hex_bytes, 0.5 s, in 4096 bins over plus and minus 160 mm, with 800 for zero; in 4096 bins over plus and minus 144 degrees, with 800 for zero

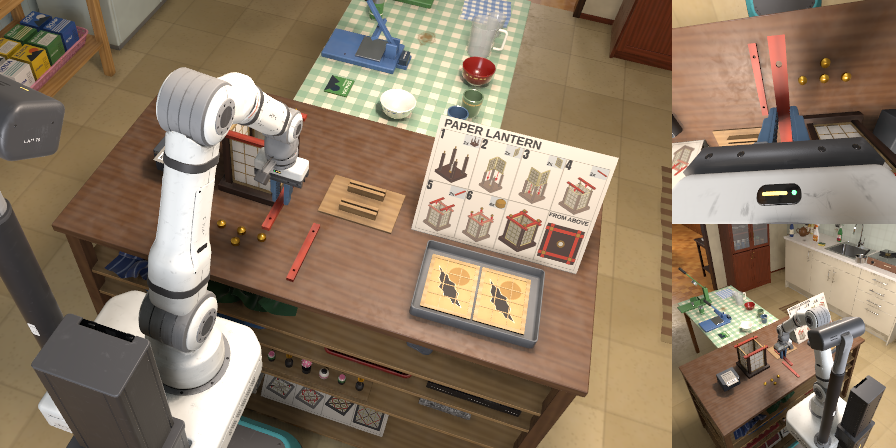R -53 1114 1014, 0 100 1, -94 0 33, 17. Base. Camera 1282, 5 76 64, 100 -6 0

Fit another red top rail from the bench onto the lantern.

5EEA29203800800800FFF800800800
